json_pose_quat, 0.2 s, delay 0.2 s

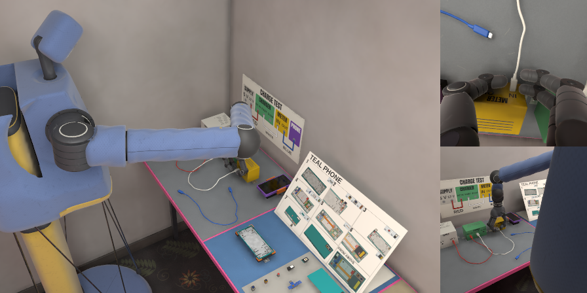R 778 30 34, -3 2 -100, -24 97 2, 21, tips 0 -23 159, 15 21 160, -15 21 160. Camera 68 -1415 1447, 31 72 -62, 92 -40 0
{"arm": {"position": [0.778, 0.030, 0.034], "rotation": [0.011, 0.121, -0.993, -0.009], "gripper": 0.021, "thumb": [0.000, -0.023, 0.159], "index": [0.015, 0.021, 0.160], "middle": [-0.015, 0.021, 0.160]}}

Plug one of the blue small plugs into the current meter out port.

{"arm": {"position": [0.775, 0.031, 0.045], "gripper": 0.020, "thumb": [0.000, -0.022, 0.158], "index": [0.015, 0.020, 0.160], "middle": [-0.015, 0.020, 0.160]}}
